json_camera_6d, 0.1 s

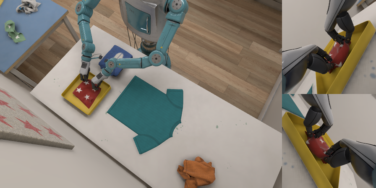R -390 -107 1296, -16 59 79, -25 75 -61, 0, tips 19 45 122, 24 57 126, 5 50 123. L -302 -48 1271, -16 59 79, 81 -39 45, 0, tips 18 -45 122, 23 -58 126, 4 -52 124. Base. Camera 1196, -5 -34 -94
{"right": {"position": [-0.390, -0.107, 1.296], "rotation": [0.954, 0.299, -0.029, -0.254, 0.750, -0.611], "gripper": 0.000, "thumb": [0.019, 0.045, 0.122], "index": [0.024, 0.057, 0.126], "middle": [0.005, 0.050, 0.123]}, "left": {"position": [-0.302, -0.048, 1.271], "rotation": [-0.571, -0.709, 0.414, 0.806, -0.388, 0.447], "gripper": 0.000, "thumb": [0.018, -0.045, 0.122], "index": [0.023, -0.058, 0.126], "middle": [0.004, -0.052, 0.124]}, "base": [0.000, 0.000, 0.000]}

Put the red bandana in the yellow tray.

{"right": {"position": [-0.389, -0.108, 1.298], "rotation": [0.954, 0.298, -0.030, -0.254, 0.752, -0.609], "gripper": 0.000, "thumb": [0.020, 0.070, 0.108], "index": [0.019, 0.034, 0.115], "middle": [0.005, 0.042, 0.119]}, "left": {"position": [-0.301, -0.048, 1.273], "rotation": [-0.571, -0.709, 0.414, 0.806, -0.388, 0.447], "gripper": 0.000, "thumb": [0.020, -0.070, 0.108], "index": [0.019, -0.034, 0.114], "middle": [0.005, -0.045, 0.120]}, "base": [0.000, 0.000, 0.000]}
